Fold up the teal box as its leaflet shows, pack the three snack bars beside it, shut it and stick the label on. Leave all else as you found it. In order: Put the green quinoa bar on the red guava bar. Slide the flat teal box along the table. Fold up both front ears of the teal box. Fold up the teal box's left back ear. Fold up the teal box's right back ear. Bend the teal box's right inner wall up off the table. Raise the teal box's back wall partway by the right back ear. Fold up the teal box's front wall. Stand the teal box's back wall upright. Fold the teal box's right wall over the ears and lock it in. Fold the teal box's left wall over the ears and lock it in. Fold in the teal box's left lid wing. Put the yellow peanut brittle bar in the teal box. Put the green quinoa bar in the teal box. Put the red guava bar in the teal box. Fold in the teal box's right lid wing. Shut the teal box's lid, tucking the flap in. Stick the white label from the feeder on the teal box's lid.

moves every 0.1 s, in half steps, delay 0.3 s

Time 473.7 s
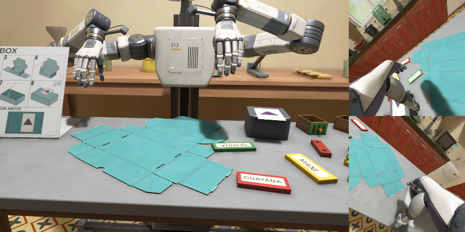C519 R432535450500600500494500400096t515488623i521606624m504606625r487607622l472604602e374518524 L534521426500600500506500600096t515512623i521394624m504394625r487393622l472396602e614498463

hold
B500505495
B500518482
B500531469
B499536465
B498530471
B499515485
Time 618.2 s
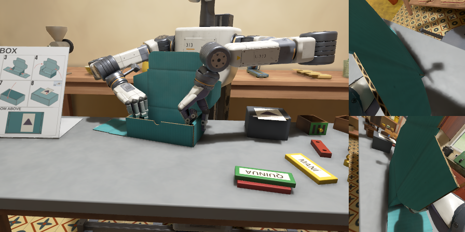C519 R474567437526597498567481428000t511541623i517550625m506545563r490543556l478542550e414534528 L520566418529595489588469465000t516465623i517447622m506456564r490458557l478459551e605506428

hold
hold
L499500499501500501500
L503498497506500514500
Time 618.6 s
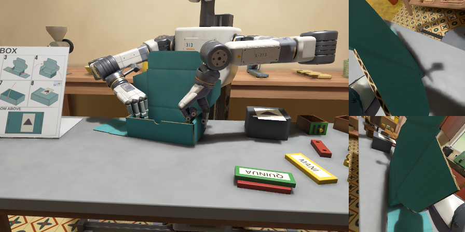C519 R475566437526597498566481428000t511541623i517550625m506545563r490543556l478542550e414534528 L520565418529595489588469465000t516465623i517447622m506454563r490457556l478458551e605506428

L506498497511500527500
L507500496512500531500
L506500494514500532500t505464481i505524485
L504500496514500532500i505523486m500502500
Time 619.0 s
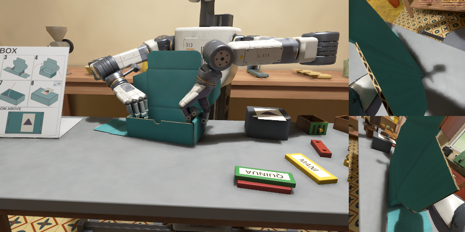C519 R474566437526596498566481428000t511541623i517551625m506545563r490543556l478542550e414534528 L520565418524597491590475464000t516466623i517448622m506453563r490457556l478458551e607507429

L504502496512498531500i505521487
L504504496511498527500t505461480m500502500
L503506497509498520500m500502500
Rt516527487i505475488 L501514499i504519488
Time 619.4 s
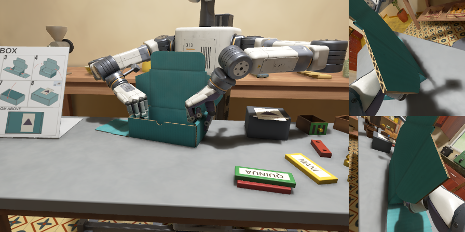C519 R475567437526597498566481428000t511541623i517551625m506545563r490543556l478542550e414534528 L521565418505600498592495462003t516469624i518451621m506451565r490456555l478458551e615512432

L500518500507498507500i504518488m500502500
hold
Li504517489
hold
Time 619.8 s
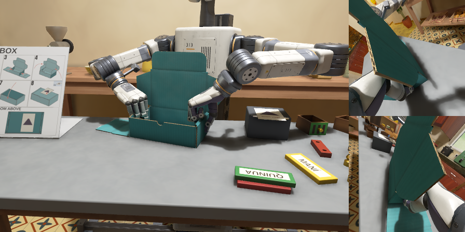C519 R475567437526597499566481428000t512541623i517551626m506545563r490543556l478542550e414534528 L521565417496600500592503462004t516470624i518452621m506450566r489456555l478458551e619514433

Lt505459479
hold
Li498488503
hold
L500520500i498487503
L499520499i498487502
hold
Li499496501
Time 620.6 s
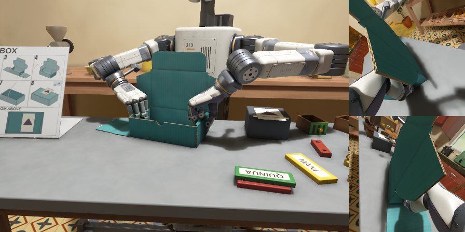C519 R475567437526597499566481428000t512541623i517551626m506545563r490543556l478542550e414534528 L521565417496600500592503462008t516469624i516444623m506449566r489456556l478458551e619514433

hold
hold
hold
hold
